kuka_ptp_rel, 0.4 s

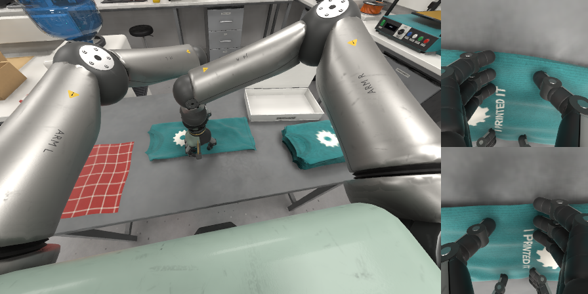R joints 108 8 -113 105 -67 4 96, 485 7 801, 14 0 -99, 0 100 0, 45, tips 0 -33 145, 23 30 146, 0 31 147, -23 31 147. L joints 103 -8 -129 50 -66 38 -119, 645 4 801, -3 0 -100, 0 -100 0, 45, tips 0 32 145, 23 -31 146, 0 -30 146, -23 -31 146. Torso joints 603. Base. Head -10 55. Camera 126 -13 1318, 56 -10 -82, -17 -98 0

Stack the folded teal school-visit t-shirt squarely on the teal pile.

R: PTP_REL {A1 -0.01, A2 0.03, A3 0.00, A4 -0.04, A5 -0.01, A6 0.03, A7 -0.07}
R: GRIP(37.3)
R: SET_thumb({thumb_x 0.0, thumb_y 5.2, thumb_z -0.1})
R: SET_index({index_x 0.0, index_y -4.3, index_z -1.0})
R: SET_middle({middle_x 0.0, middle_y -4.7, middle_z -0.3})
R: SET_ring({ring_x 0.0, ring_y -5.7, ring_z -1.0})
L: PTP_REL {A1 -0.15, A2 0.10, A3 0.05, A4 0.22, A5 0.15, A6 -0.24, A7 0.17}
L: GRIP(37.7)
L: SET_thumb({thumb_x 0.0, thumb_y -4.5, thumb_z -0.1})
L: SET_index({index_x 0.0, index_y 5.2, index_z 0.0})
L: SET_middle({middle_x 0.0, middle_y 3.6, middle_z -0.1})
L: SET_ring({ring_x 0.0, ring_y 4.6, ring_z -0.1})
